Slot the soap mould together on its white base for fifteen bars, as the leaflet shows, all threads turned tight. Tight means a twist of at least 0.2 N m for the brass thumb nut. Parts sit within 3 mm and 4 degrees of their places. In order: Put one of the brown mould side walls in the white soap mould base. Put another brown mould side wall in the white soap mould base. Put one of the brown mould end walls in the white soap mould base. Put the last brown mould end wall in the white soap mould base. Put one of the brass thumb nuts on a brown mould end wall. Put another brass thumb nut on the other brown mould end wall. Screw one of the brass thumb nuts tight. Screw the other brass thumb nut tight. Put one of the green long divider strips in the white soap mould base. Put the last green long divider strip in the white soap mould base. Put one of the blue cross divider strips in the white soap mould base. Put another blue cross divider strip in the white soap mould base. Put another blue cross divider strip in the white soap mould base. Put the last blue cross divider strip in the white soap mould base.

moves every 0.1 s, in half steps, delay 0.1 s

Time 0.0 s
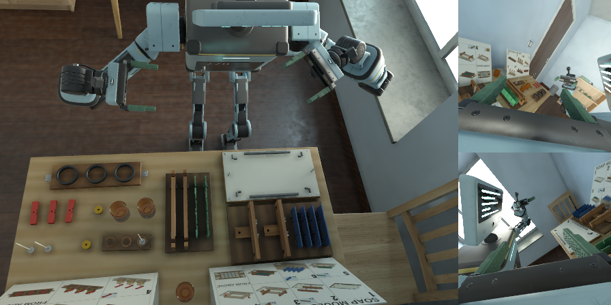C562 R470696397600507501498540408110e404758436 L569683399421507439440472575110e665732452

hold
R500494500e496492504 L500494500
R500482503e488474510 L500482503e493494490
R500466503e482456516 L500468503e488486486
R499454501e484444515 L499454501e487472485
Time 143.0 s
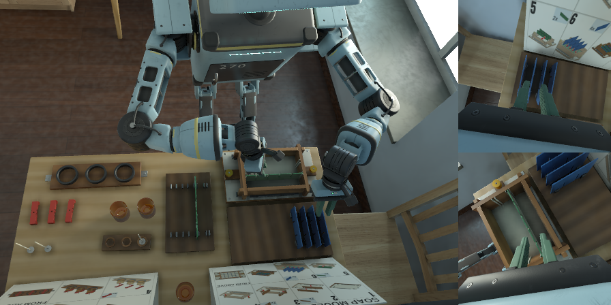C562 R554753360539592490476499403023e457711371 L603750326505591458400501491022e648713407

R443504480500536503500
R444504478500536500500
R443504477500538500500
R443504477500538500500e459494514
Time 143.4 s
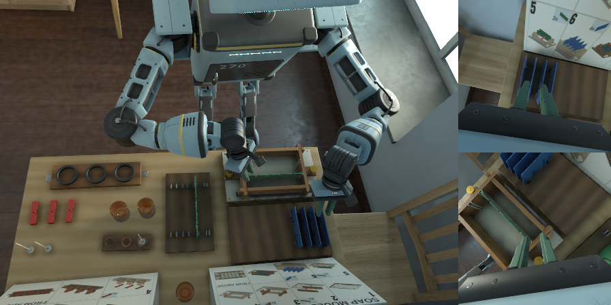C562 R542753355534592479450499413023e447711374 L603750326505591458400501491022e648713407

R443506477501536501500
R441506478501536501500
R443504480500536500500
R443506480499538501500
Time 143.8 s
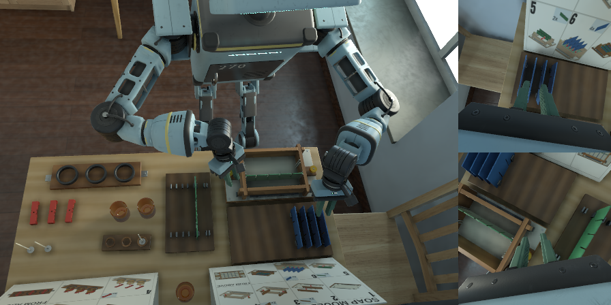C562 R529754350527592471428499431023e438711377 L603750326505591458400501491022e648713407

R441506478500538503500
R441508478501536501500
R443508477500536500500
R444512478500538500500
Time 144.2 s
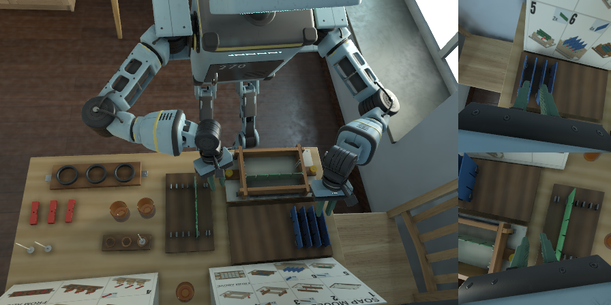C562 R516755346517592464411499454023e432711381 L603750326505591458400501491022e648713407

R445516477500538500500e481498515
R450522475499536501500e486500512
R462528473499532501500e495506506
R475534480501528501500
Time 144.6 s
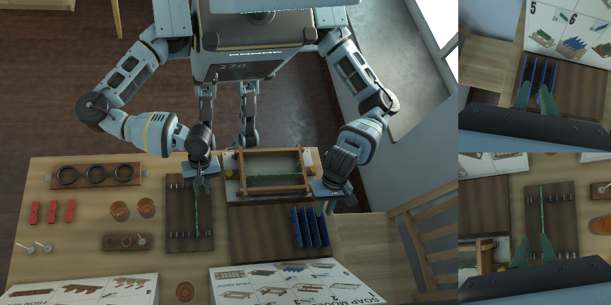C562 R504758340507591460402499480023e427711385 L603750326505591458400501491022e648713407

R488522489500516500500
hold
R500500500500500500500 L500500500
hold
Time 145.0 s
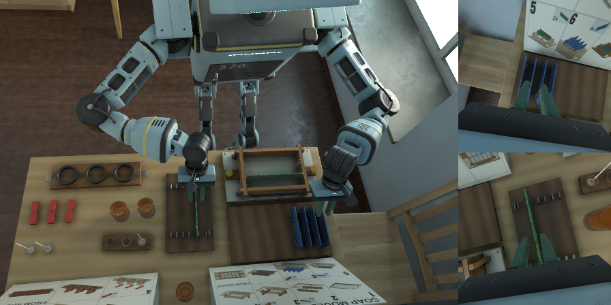C562 R500763338501592460400499493023e427713385 L603750326505591458400501491022e648713407

R500500497
R501508493
R502520489
R504530487
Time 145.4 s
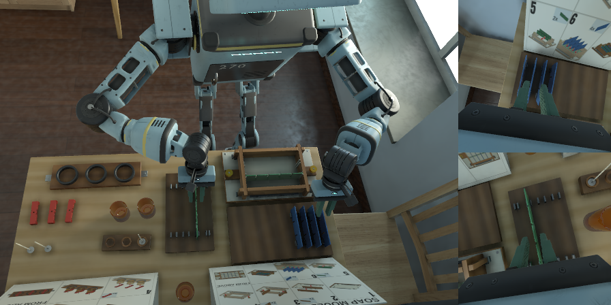C562 R500764337501592460400499493023e428713385 L603750325505591458400501491022e648713407

R502534486
R502532486
R501526487
R501518493
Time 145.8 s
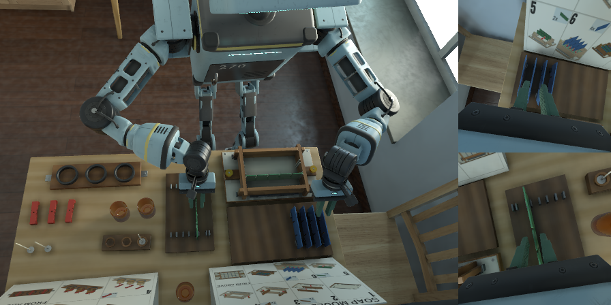C562 R501771334501592460400498493023e429716385 L603750325505591458400501491022e648713407

R500512497
hold
hold
R501500499501500499477
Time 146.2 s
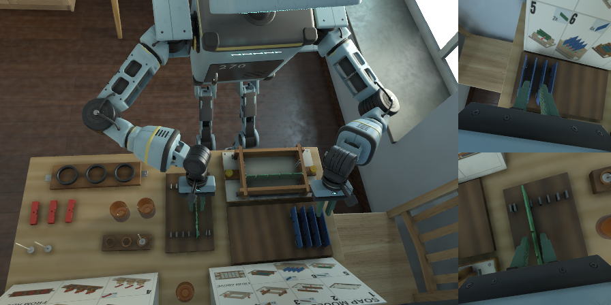C562 R501773333501592460400498493023e430718385 L603750326505591458400501491022e648713407

hold
hold
hold
hold
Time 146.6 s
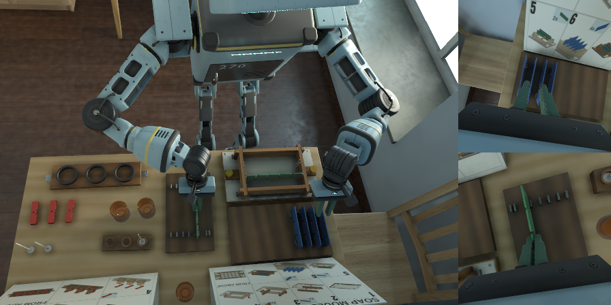C562 R501773333502592461400499493003e430718385 L603750325505591458400501491022e648713407

hold
R500478500
R500454500500498500500
R503430503500494500500
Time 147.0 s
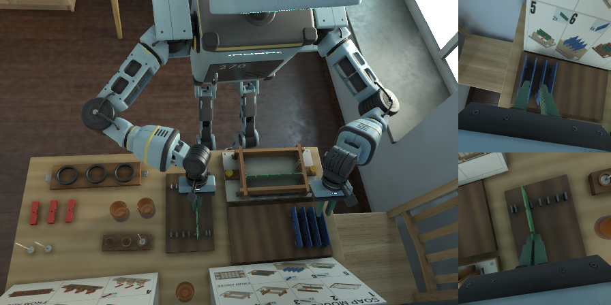C562 R501770333502592460400499493002e430717385 L603750325505591458400501491022e648713407

R510420507500490500500
R526432516500480500500e502468489
R542456525500468500500e509476487
R554474531500462500500
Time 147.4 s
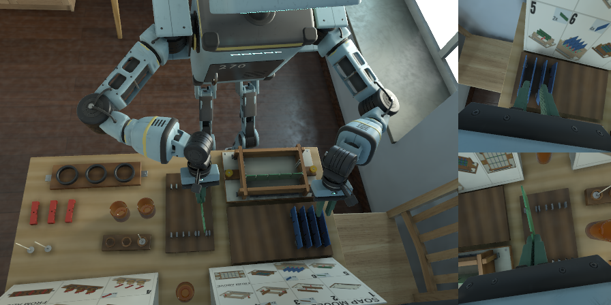C562 R505755335507592461402499481002e429711383 L603750326505591458400501491022e648713407

R559484533500462500500
R559492536500462500500
R559496536500462500500
R559498536500462500500
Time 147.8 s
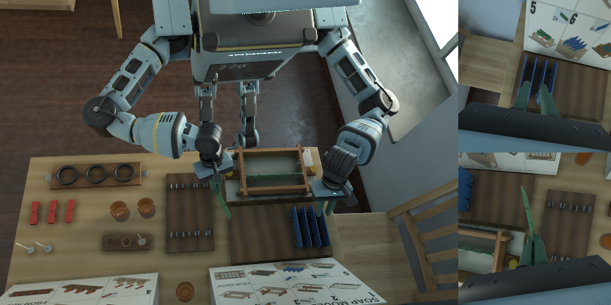C562 R518752343517592465412499453002e434710380 L603750325505591458400501491022e648713407

R559500536500462500500
R559500539501462499500
R559498539501462499500
R558498537500462500500e536496484
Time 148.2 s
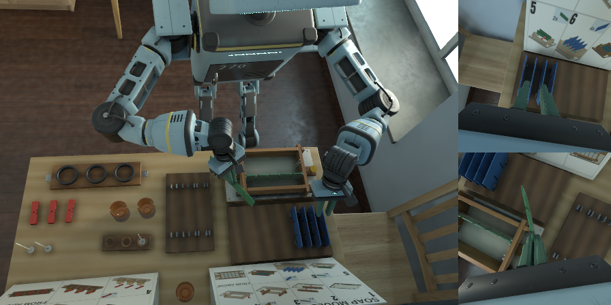C562 R531752351527592471428499430002e440711376 L603750325505591458400501491022e648713407

R558500537500460500500e539496484
R558500537500462500500e541500486
R559500539501462499500e543504486
R558498537500462500500e546500486
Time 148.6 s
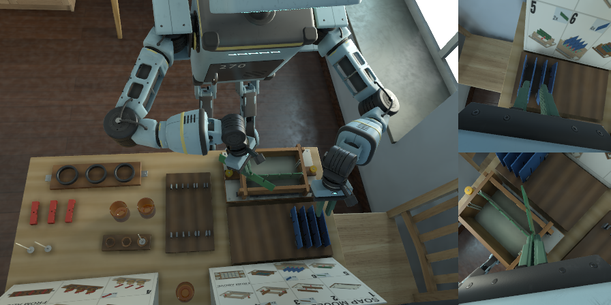C562 R544752359533592480452499412002e449711373 L603750326505591458400501491022e648713407

R557502539500462500500
R558500537500462500500
R557502539500462500500
R555504538500462500500
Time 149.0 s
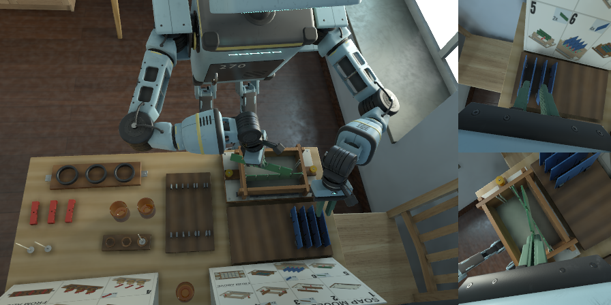C562 R557753367537592491479499402002e459711370 L603750326505591458400501491022e648713407

R555510538501462499500
R545518531501468499500
R533524523500476500500
R517518513500486500500
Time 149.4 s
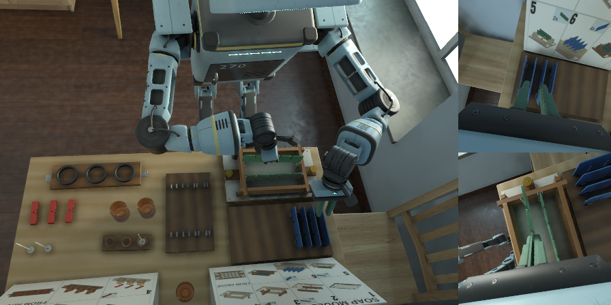C562 R568756374538593501505499400002e470713369 L603750326505591458400501491022e648713407

hold
hold
hold
hold
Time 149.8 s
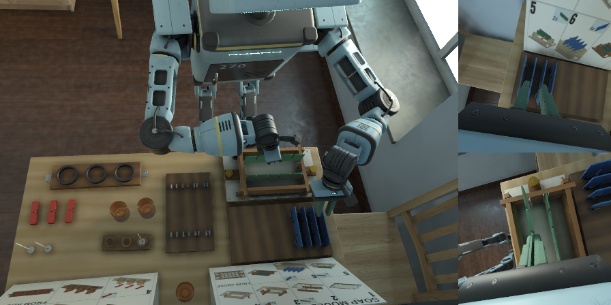C562 R569757375538593503509499400002e472714369 L603750325505591458400501491022e648713407

R501504499499500501500
R503508500499500504500
R501510501
R500510500
R501508499
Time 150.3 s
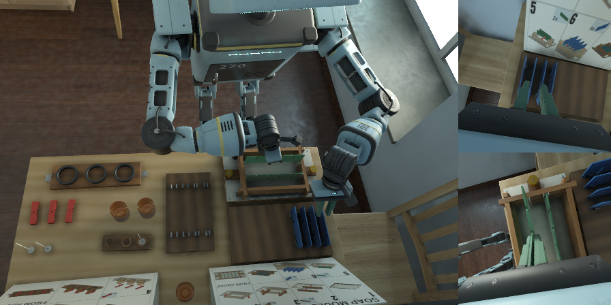C562 R570759375536593502509499400002e474714369 L603750326505591458400501491022e648713407

R503504500
R501504501500500497500
R500506500500500494500
R500508500
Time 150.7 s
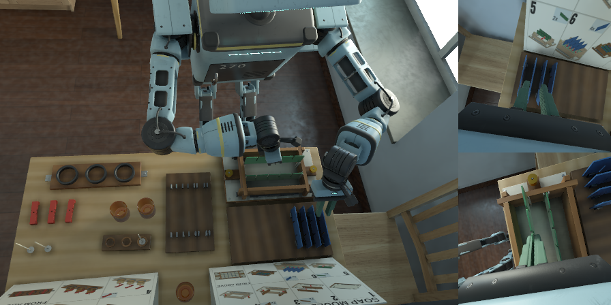C562 R570760375537593502509499400002e473715369 L603750325505591458400501491022e648713407

R500510500
R500512500
R499512499
R499510499
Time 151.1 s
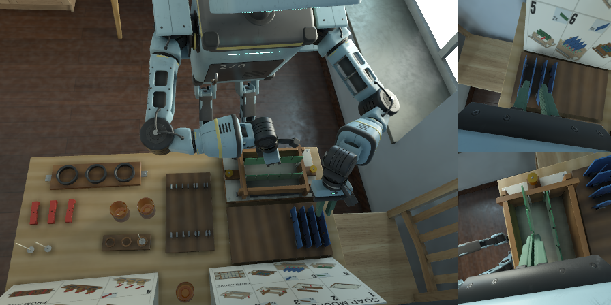C562 R570762375538592502509499400002e472717370 L603750326505591458400501491022e648713407

R500510500
R501512499
R501512499
R499510499
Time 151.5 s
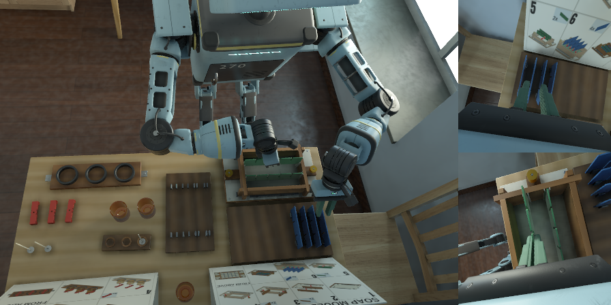C562 R570765375538592502509499400002e472718370 L603750326505591458400501491022e648713407

R499512499
R500512497
R501512499
R501512499
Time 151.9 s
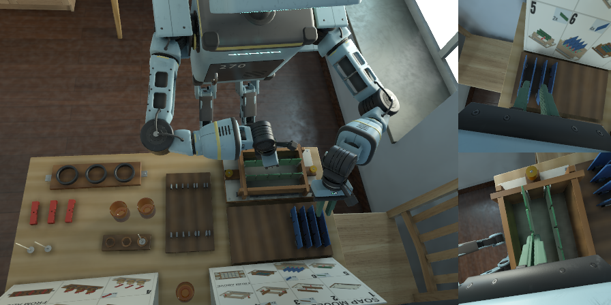C562 R569767375538592503509499400002e472719371 L603750326505591458400501491022e648713407

R500512497
R500510497
R500510497
R500512497
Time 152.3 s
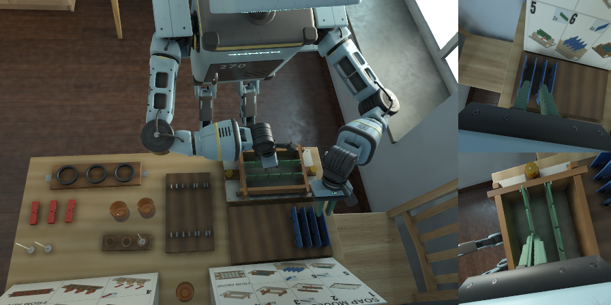C562 R570770375538592502509499400002e472721371 L603750326505591458400501491022e648713407

R500512497
R500510497
R500506497
hold
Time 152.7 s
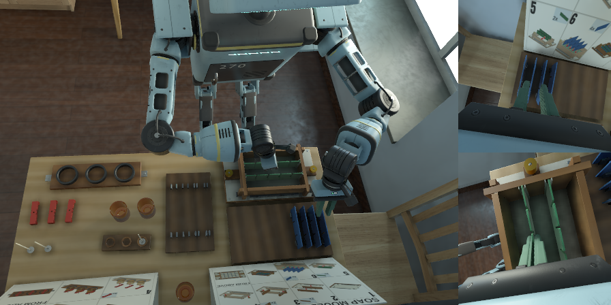C562 R569772375538592502509499400002e472722372 L603750326505591458400501491022e648713407

hold
R500500500
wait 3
R500500500500500500518
hold
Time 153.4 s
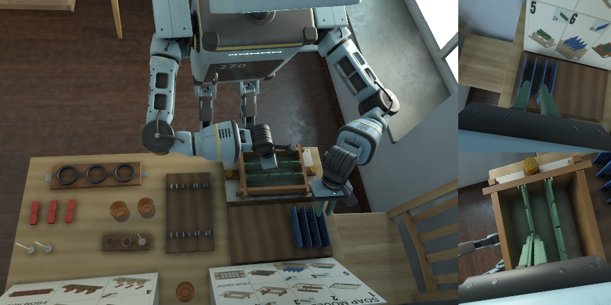C562 R569772375538592502509499400002e472722372 L603750326505591458400501491022e648713407

hold
hold
R500500500
hold
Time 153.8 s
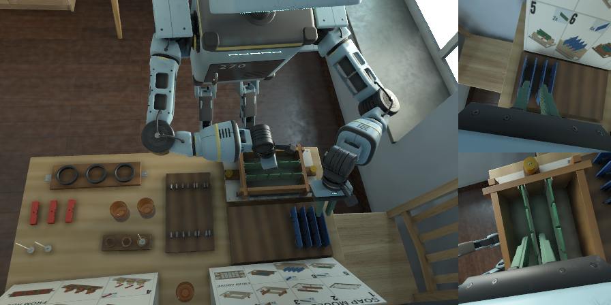C562 R569772375538592502509499400020e472722372 L603750326505591458400501491022e648713407

hold
R491478497501500499500 L480506501
R480454495501502499500 L456512503
R469434496500508500500 L438524502
R463422496500514500500 L433536498
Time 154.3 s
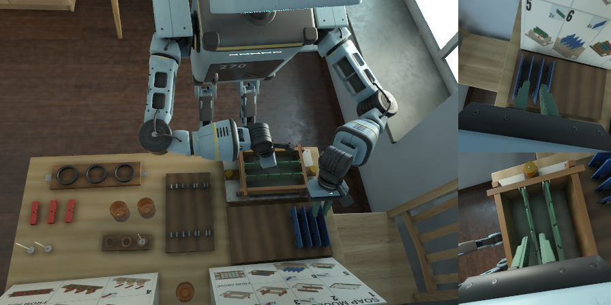C562 R568767375539592502509499400020e470720371 L598751326505591458400501491022e646714406

R460418493500524500500 L452542493
R457426487500534500540 L475538488
R444446481500538500500 L491522492
R428466474501536499500
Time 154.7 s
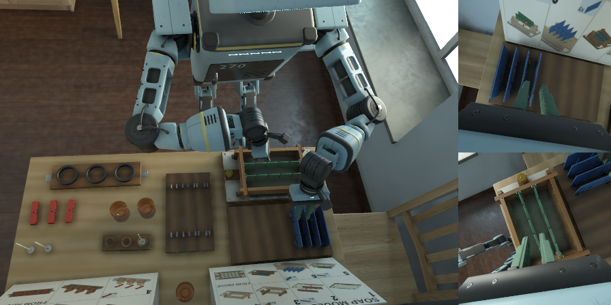C562 R559750373539592495490499400022e462712370 L588759324505591458400502491022e638718403

R418482468501536499500e423484518
R418494465500536500500e424486523
R418500465500538500500
R418502465500538500500
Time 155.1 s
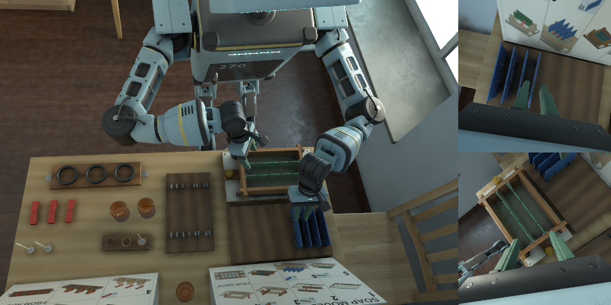C562 R542745367537591485463499407060e446708373 L588760324505591458400501491022e638718403

R417500464500536500500
R417500464499536499500
R415502465499538499500
R417500466500538500500e441486540
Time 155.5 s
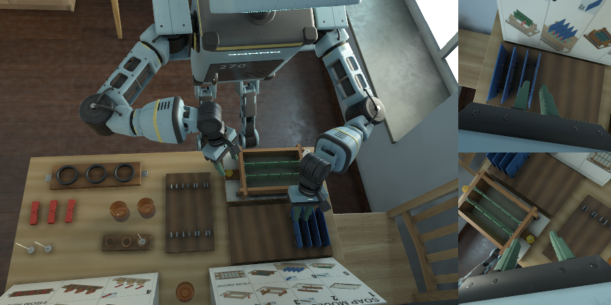C562 R524745359533591474439500421060e430708381 L588760324505591458400501491022e638718403

R415500465500536500500e445482542
R419500466499534501500
R431500471499530501500
R447500478500522500500
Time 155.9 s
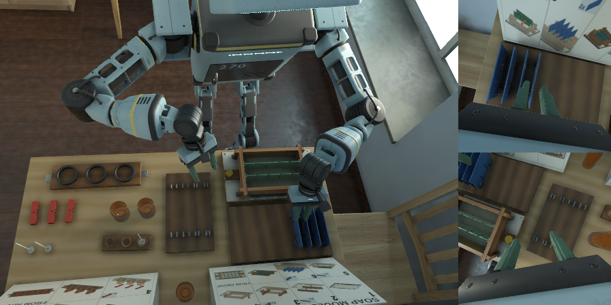C562 R505745352525591466419500441060e418705391 L588760324505591458400501491022e638719403

R470502488500512500500
hold
R500500500
hold
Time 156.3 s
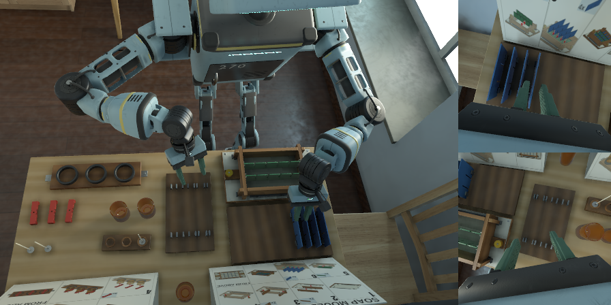C562 R498745349521591463413500450060e414704395 L588760324505591458400501491022e638719403

L500502500
L500514494
L500528492
L501538487501500501500
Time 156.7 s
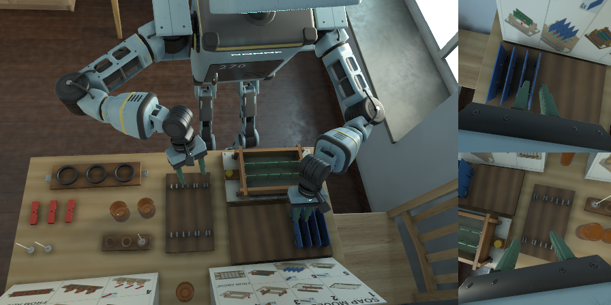C562 R498745349521591463414500450060e414704395 L588762323505591458400501491022e638719403

L501544484
L501540484
L502534486
L502522489
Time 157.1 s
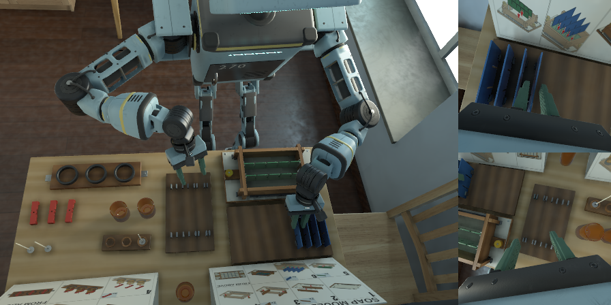C562 R498745349521591463414500450060e414704395 L588771320505591459400501491022e635722402

L501514493
hold
L500502500
L500500500500498500478
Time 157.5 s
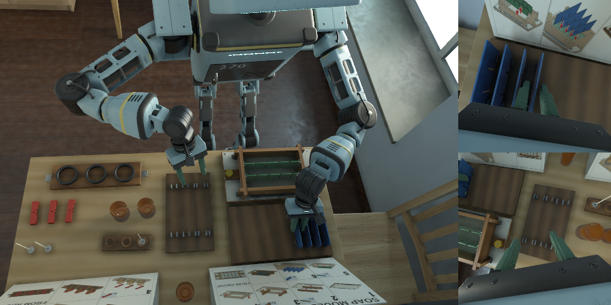C562 R498745349521591463414500450060e414704395 L588774319505591459400501491022e633724402

L500500500
hold
hold
hold
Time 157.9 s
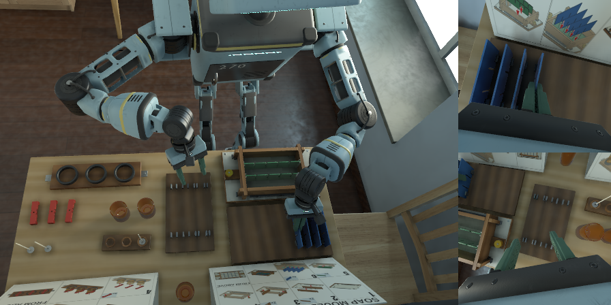C562 R498745349521591463414500450060e414704395 L588774319505591459401501490003e633724402

hold
L500480500
L500458500
L497432503
L492418512
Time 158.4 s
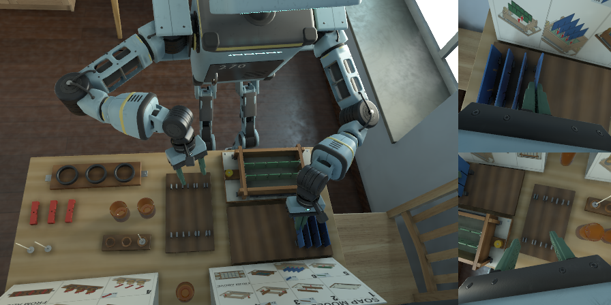C562 R498745349521591463414500450060e414704395 L588767319505591459401501490003e634722402

L474426536
L456450563
L445472580
L442488586
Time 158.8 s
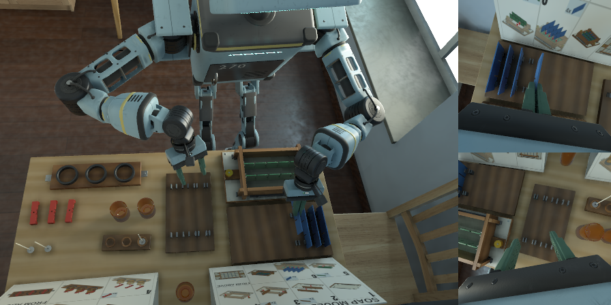C562 R498745349521591463414500450060e414704395 L581753329505591458401501490003e636717401

L440498586
L438502587501500501500
L438504587
L438504587e477498490
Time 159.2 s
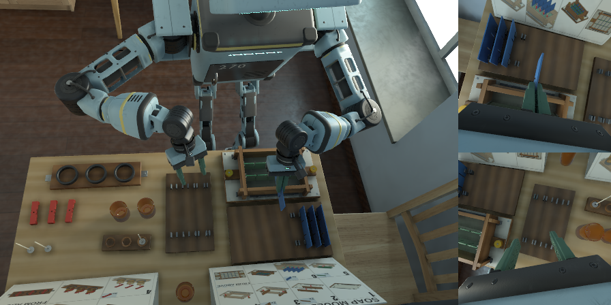C562 R498745349521591463414500450060e414704395 L568752348505591458401500490003e635720401

L439508583e479470481
L444514579e475470480
L458524560e478494488
L473526538e484500494
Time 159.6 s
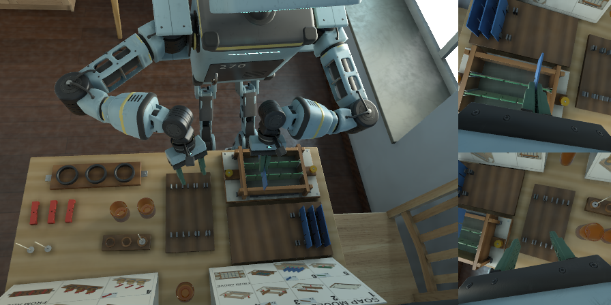C562 R498745349521591463414500450060e414704395 L556754365505591458401501490003e630716398

L489518517e494498497
hold
hold
hold
L497502500503502500500
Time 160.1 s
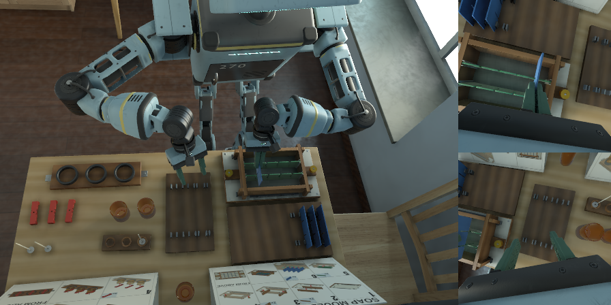C562 R498745349521591463414500450060e414704395 L554757368505591459401500490003e628716397

L497504500507502501500
L499506499507500501500
L500510497504500501500
L499508499
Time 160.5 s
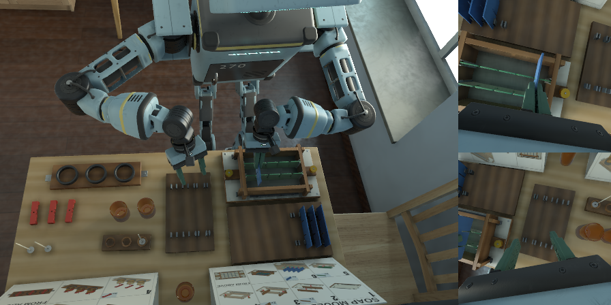C562 R498745349521591463414500450060e414704395 L554758368504592462400500490003e628717397

L501504499
L501502499499500499500
L500504500493500499500
L499506501492500500500
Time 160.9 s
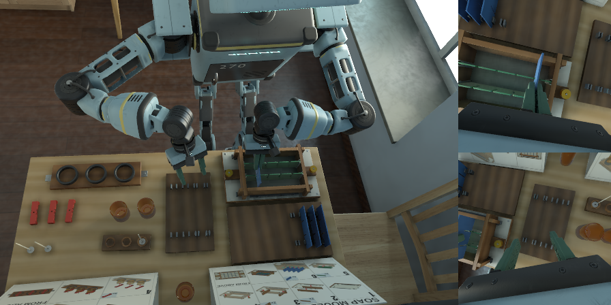C562 R498745349521591463414500450060e414704395 L554760368504593462400500491003e628717398

L500510503496500499500
L500512500
L500512500500500500500
L499512501
